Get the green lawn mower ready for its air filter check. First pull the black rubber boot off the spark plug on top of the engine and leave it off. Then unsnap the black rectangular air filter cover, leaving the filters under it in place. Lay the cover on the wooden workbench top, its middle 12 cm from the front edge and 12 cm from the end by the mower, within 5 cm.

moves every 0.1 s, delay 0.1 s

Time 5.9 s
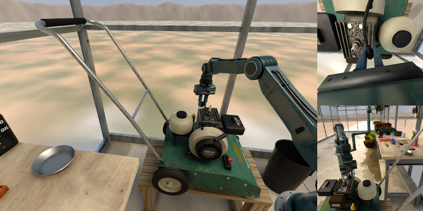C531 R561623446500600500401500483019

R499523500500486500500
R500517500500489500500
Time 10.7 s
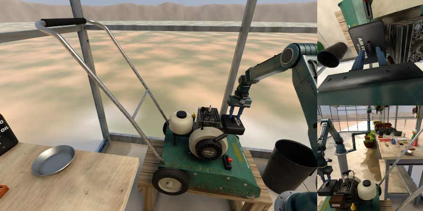C531 R608635433500600500401500515034

R500510500
hold
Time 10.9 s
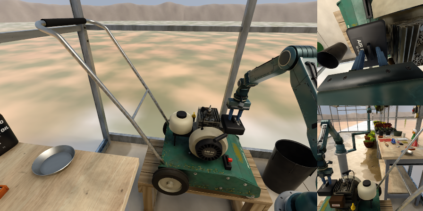C531 R608638432500600500401500515034

hold
R500500500500500500466
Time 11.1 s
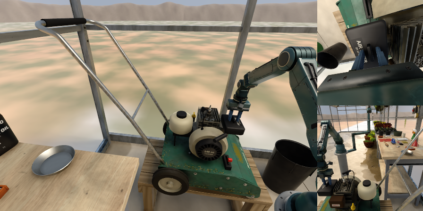C531 R608638433500600500401500515034

hold
hold
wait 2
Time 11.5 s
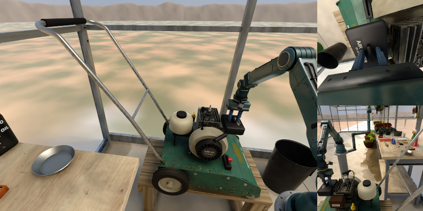C531 R608638433500600500401500515015

hold
hold
